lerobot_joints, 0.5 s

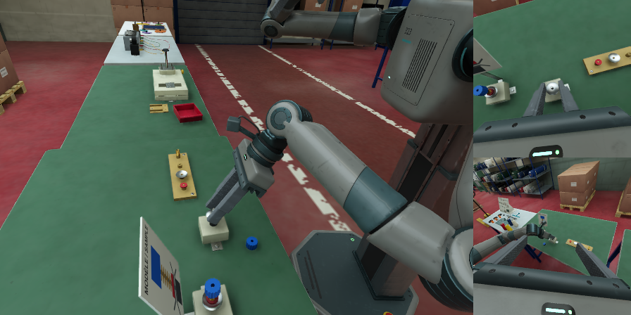R joints 82 31 -34 140 -99 90 68, 467 -24 466, 47 71 -53, 66 -68 -33, 128. L joints 41 47 -44 118 -145 91 56, 650 317 71, 53 8 -84, 14 -99 -1, 33. Torso joints 780. Camera 632 748 496, -5 -84 -54, -100 1 6
{"right_j1.pos": 81.7, "right_j2.pos": 31.0, "right_j3.pos": -33.8, "right_j4.pos": 140.5, "right_j5.pos": -98.9, "right_j6.pos": 90.0, "right_j7.pos": 68.3, "right_grip.pos": 100, "left_j1.pos": 41.1, "left_j2.pos": 47.0, "left_j3.pos": -44.2, "left_j4.pos": 117.6, "left_j5.pos": -144.6, "left_j6.pos": 91.2, "left_j7.pos": 56.0, "left_grip.pos": 26, "t1.pos": 780.3}

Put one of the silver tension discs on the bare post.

{"right_j1.pos": 81.7, "right_j2.pos": 31.1, "right_j3.pos": -33.8, "right_j4.pos": 140.5, "right_j5.pos": -98.9, "right_j6.pos": 90.0, "right_j7.pos": 68.3, "right_grip.pos": 100, "left_j1.pos": 39.8, "left_j2.pos": 46.9, "left_j3.pos": -44.7, "left_j4.pos": 116.9, "left_j5.pos": -145.7, "left_j6.pos": 89.4, "left_j7.pos": 56.0, "left_grip.pos": 21, "t1.pos": 780.3}
